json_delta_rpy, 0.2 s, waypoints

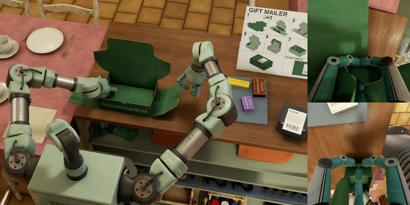R 583 -287 141, 0 15 -99, -85 52 8, 20, tips 0 -18 133, 15 8 132, -15 9 133. L 627 109 14, 65 -3 -76, 67 48 56, 0, tips 0 8 132, 5 0 132, -11 -3 132. Base. Camera -580 -411 1555, 60 15 -79, 21 -98 -3

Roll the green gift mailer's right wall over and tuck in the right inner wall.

{"right": {"position": {"x": 2.6, "y": -19.4, "z": -1.6}, "rotation": {"roll": 1.2, "pitch": 0.0, "yaw": 0.0}, "thumb": {"thumb_x": 0.0, "thumb_y": 0.1, "thumb_z": 0.0}, "index": {"index_x": 0.0, "index_y": 0.1, "index_z": -0.1}, "middle": {"middle_x": 0.1, "middle_y": -0.1, "middle_z": 0.1}}, "left": {"position": {"x": 0.2, "y": -1.0, "z": -12.2}, "rotation": {"roll": -0.6, "pitch": -1.3, "yaw": -0.4}, "grip": 0.05, "thumb": {"thumb_x": 0.0, "thumb_y": -14.5, "thumb_z": -11.2}, "index": {"index_x": -18.8, "index_y": 8.0, "index_z": -18.8}, "middle": {"middle_x": 21.7, "middle_y": 8.9, "middle_z": -19.4}}, "base": {"forward": 0.1, "left": 0.0, "turn_left": 0.0}}
